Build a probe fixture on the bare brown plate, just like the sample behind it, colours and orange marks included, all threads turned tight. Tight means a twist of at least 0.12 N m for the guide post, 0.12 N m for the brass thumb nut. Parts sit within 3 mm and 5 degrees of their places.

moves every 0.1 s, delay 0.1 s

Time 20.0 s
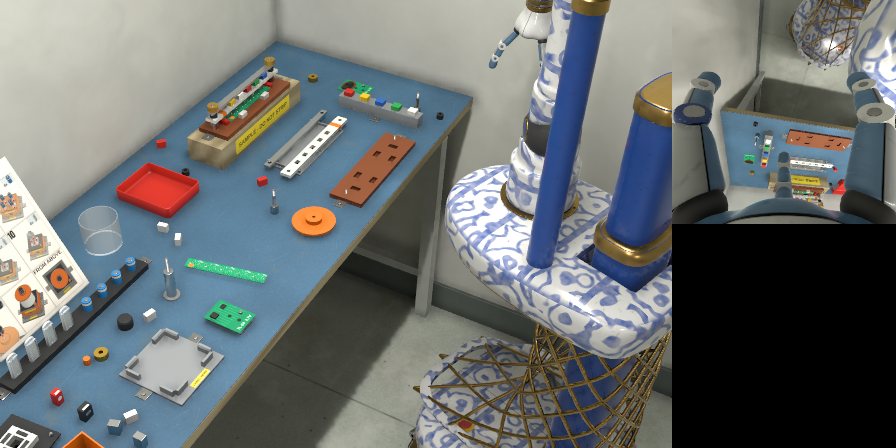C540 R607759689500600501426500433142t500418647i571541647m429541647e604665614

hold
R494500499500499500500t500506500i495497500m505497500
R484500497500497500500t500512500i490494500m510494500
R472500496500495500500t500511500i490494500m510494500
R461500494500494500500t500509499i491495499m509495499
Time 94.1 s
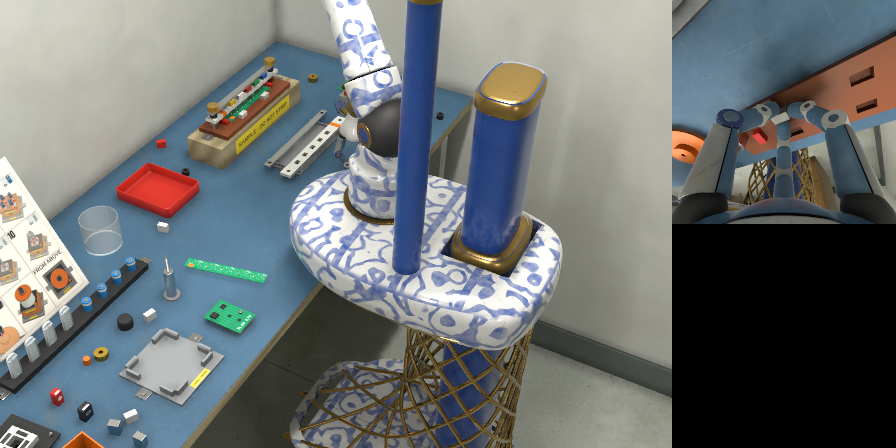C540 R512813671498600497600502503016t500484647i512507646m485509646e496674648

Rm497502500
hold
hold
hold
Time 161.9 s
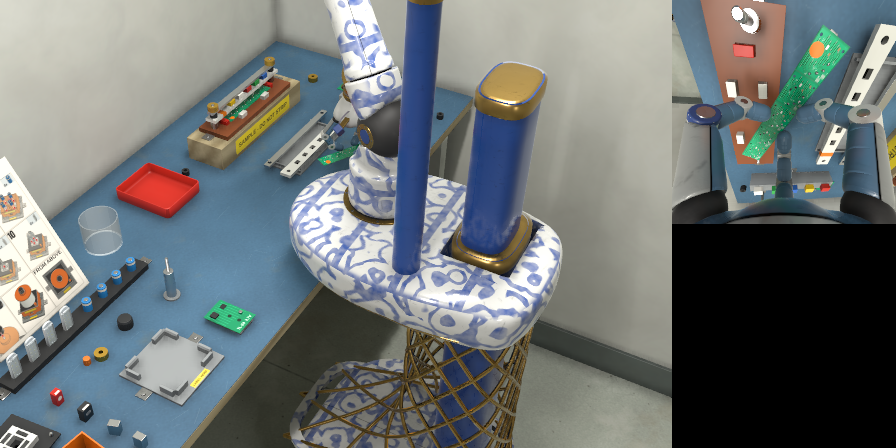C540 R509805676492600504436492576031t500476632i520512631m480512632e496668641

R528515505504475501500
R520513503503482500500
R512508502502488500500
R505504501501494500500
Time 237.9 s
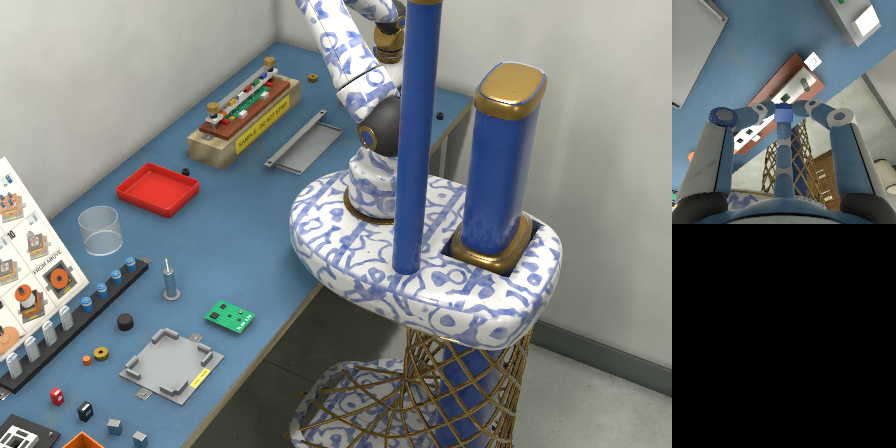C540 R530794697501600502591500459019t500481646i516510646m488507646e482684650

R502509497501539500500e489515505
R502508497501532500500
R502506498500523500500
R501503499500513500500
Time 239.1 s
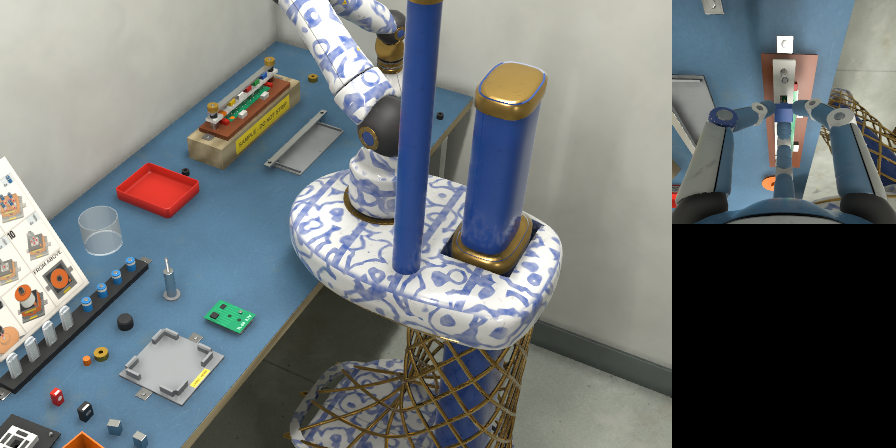C540 R530799696502600502553501415020t500480646i517510646m488507646e478690652

R500511500
R500508500
R500506500
R500505500
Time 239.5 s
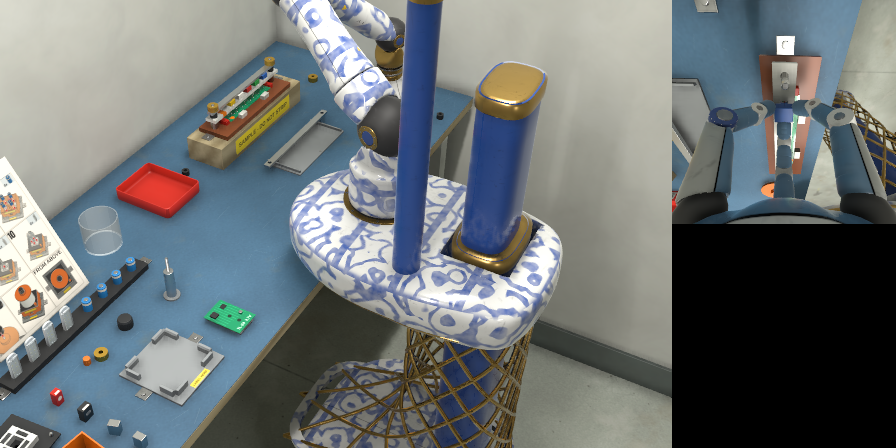C540 R530803696502600503553502415020t500480646i517510646m488507646e478692654

R500504500
R500503500
hold
hold
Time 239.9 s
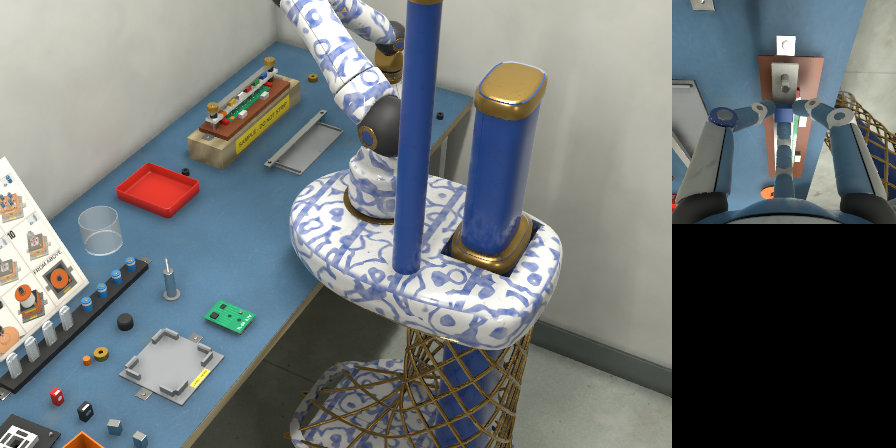C540 R530805696502600503553502415020t500480646i517510646m488507646e478693655

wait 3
R500500500
R500501500t500504499i494496498m504497498
Rt500501499i498499499m502499499
Rt500499500i501500500m499500500
Rt500499500i501501500m499501500
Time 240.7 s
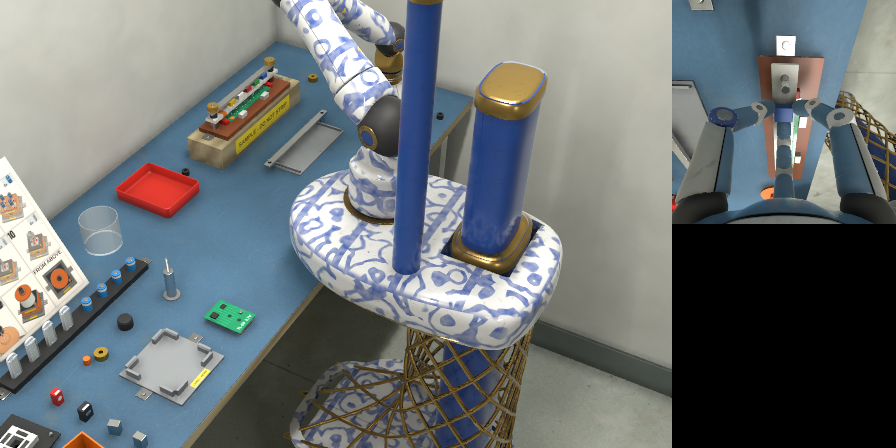C540 R530805696502600503553502415021t500479646i517510647m487507646e478693655

Rt500498500i502501500m498501500
Rt500498500i502501500m498501500
Rt500494500i505502500m494504500
Rt500495500m492505500
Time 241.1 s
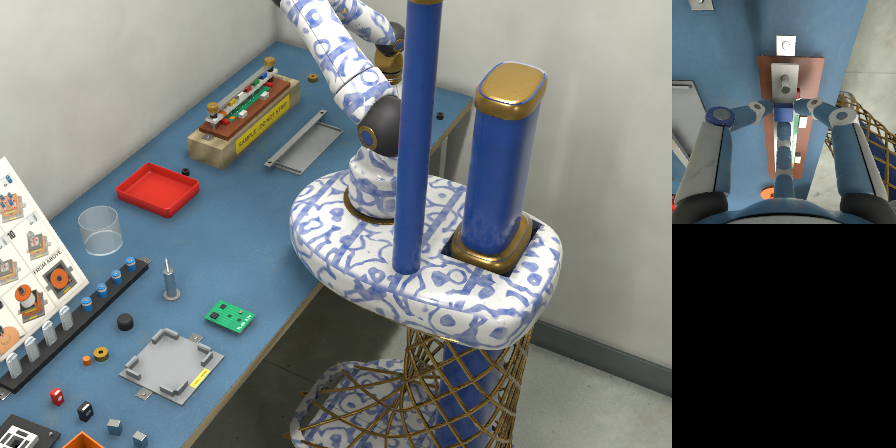C540 R530805696502600503553502415027t500476646i520512647m484509646e478693655

Rt500497500
Ri502501500m495503500
hold
hold
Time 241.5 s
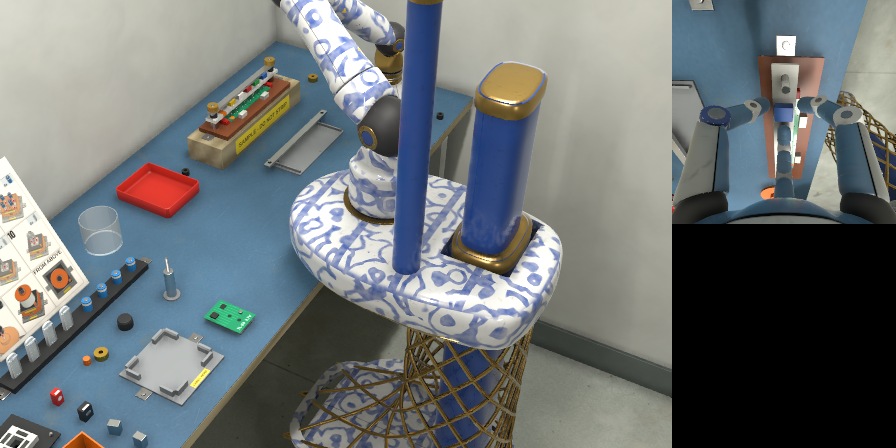C540 R530805696502600503553502415038t500473646i523513647m477513646e478693655

hold
R500495500
R500489501
R502481508499501500500
R504477517i499500499
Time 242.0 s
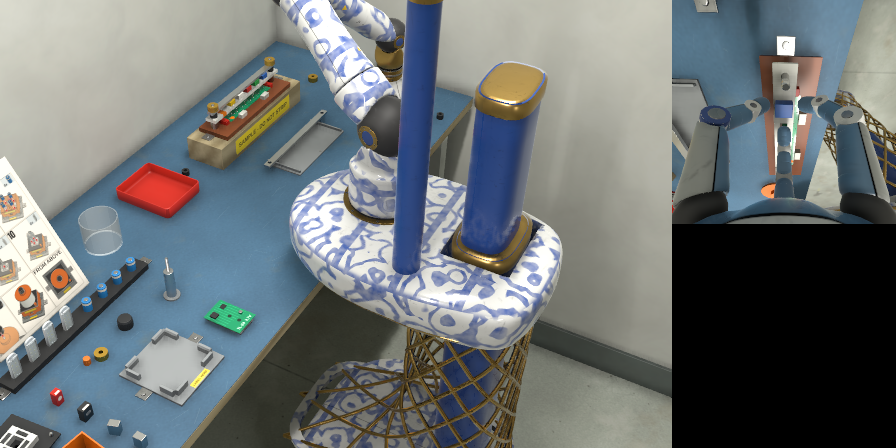C540 R530802697502600503553502415038t500473646i523513647m477514646e478692654

R507478529t500503499i494497498m504498499
R509483538499501501500t500501500i499500500m501499500e510511515
R511490544499502501500t500503499i496498499m503498499e514519522
R510498545t500499501i502501501m499500501e518522524
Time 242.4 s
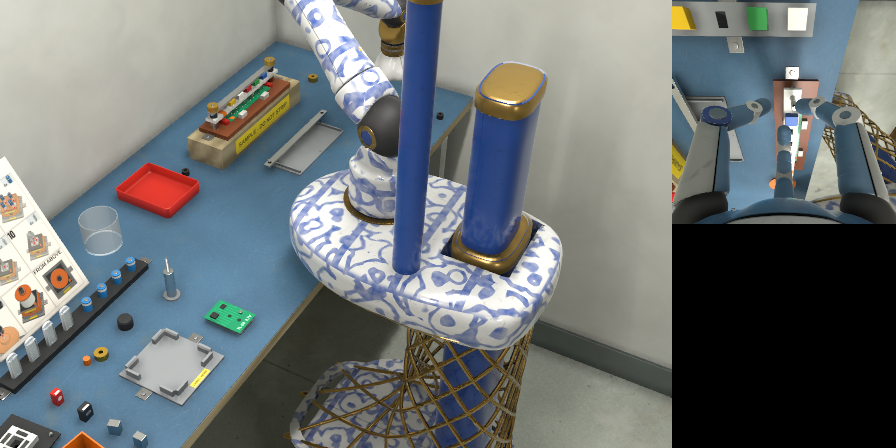C540 R533794712501600501551500414033t500475646i521512646m479512646e482695659

R510505543500501501500e520524524
R510510540500501501500
R507512531500501501500
R504511521
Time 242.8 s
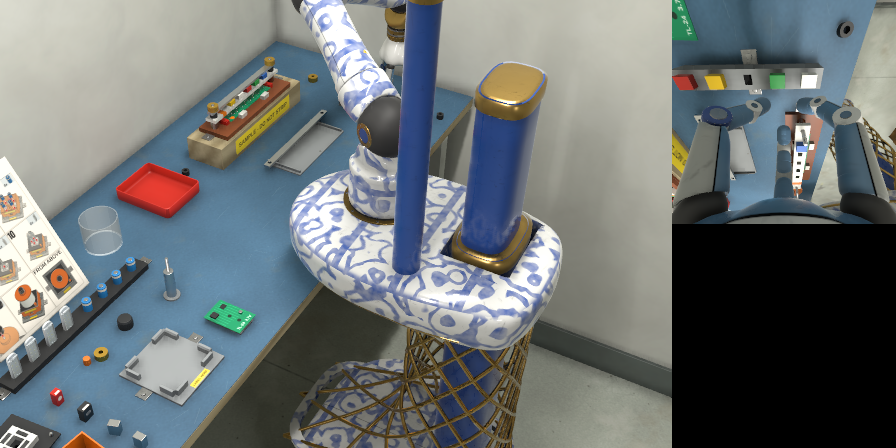C540 R537797728500600499550499413036t500474647i522513647m478513647e491706669

R502506510
R501502503
hold
hold
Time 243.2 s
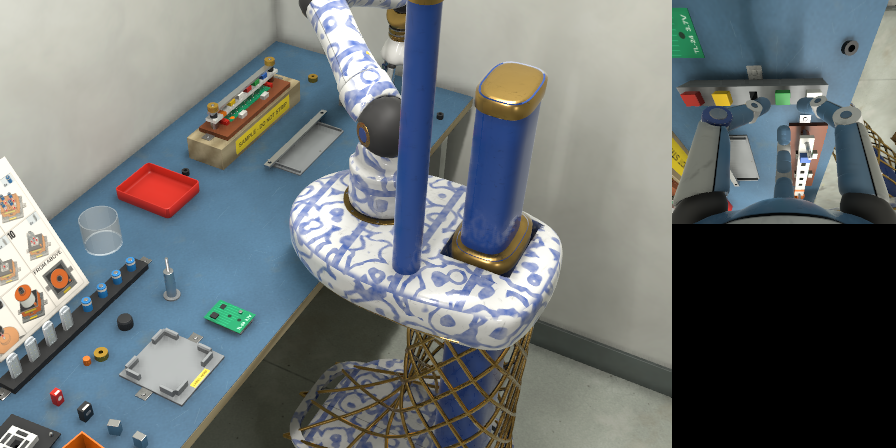C540 R537799731500600500550500413036t500474647i522513647m478513647e492708670

R500504501
R500508501
R499512501500499500500
R499515501
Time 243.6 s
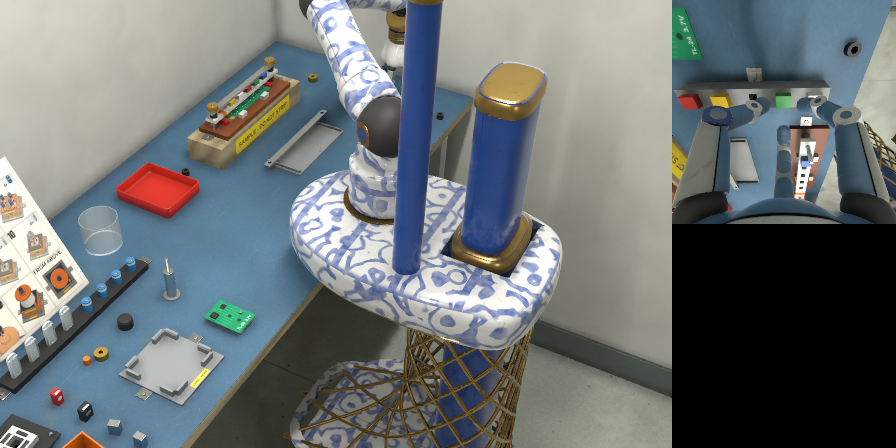C540 R537802731500600500551500414036t500474647i522513647m478513647e493709671

R500516501500499500500
R500515500
R500510500
R500506500
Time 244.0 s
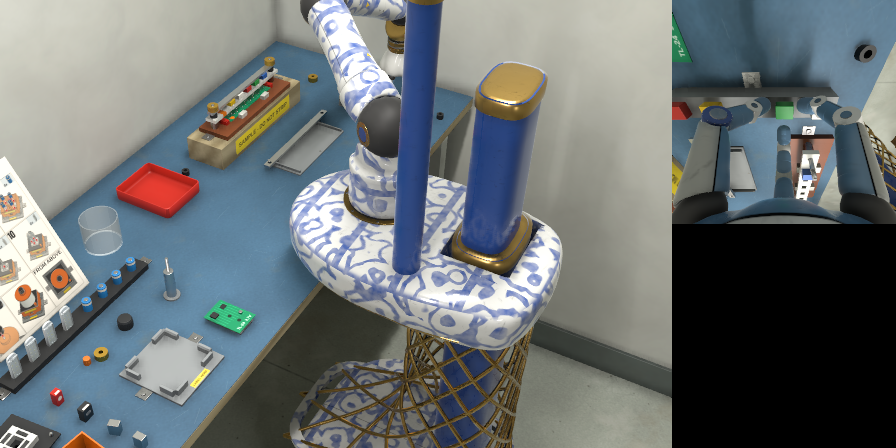C540 R537808732500600500551500414036t500474647i522513647m478513647e493712672

R500503500
hold
Rt500504500i498499500m503499500
Rt500506500i496498500m505498500
